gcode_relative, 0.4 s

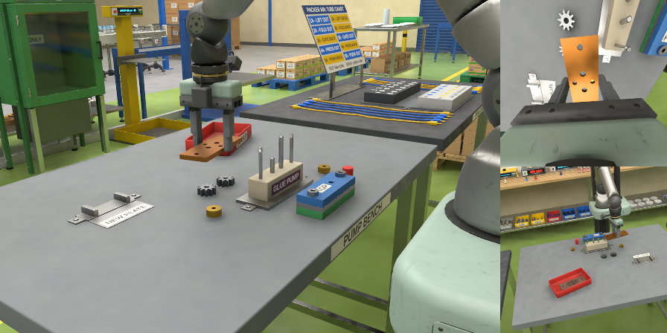R 569 -52 131, 0 0 -100, -98 -18 0, 56. Base. Camera 6 637 383, 54 -78 -32, -83 -56 -1

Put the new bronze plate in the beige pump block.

G91 G1 X-46.3 Y-83.3 Z12.0 A0.1 B-0.2 C-6.9 S45.3
